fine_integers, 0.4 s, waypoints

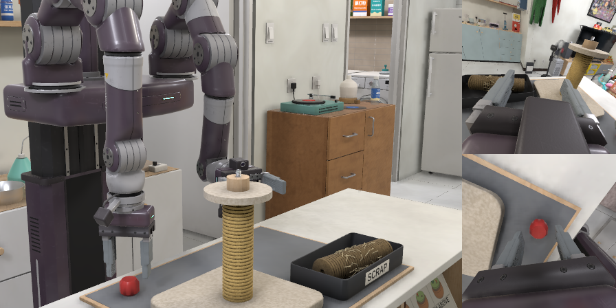R 352 -260 58, 0 0 -100, -86 -52 0, 58. L 466 16 175, 92 -40 -1, -40 -92 1, 90. Base. Camera 1158 -997 508, -59 78 -20, 79 61 0
35244,-26038,5764,-27348,15443,-22,5806,46588,1557,17528,20027,-4089,19853,8954,0,0,0

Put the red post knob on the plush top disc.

35336,-26086,2662,-27323,15429,-16,5806,46628,1556,17498,20028,-4088,19850,8954,3,-12,-2
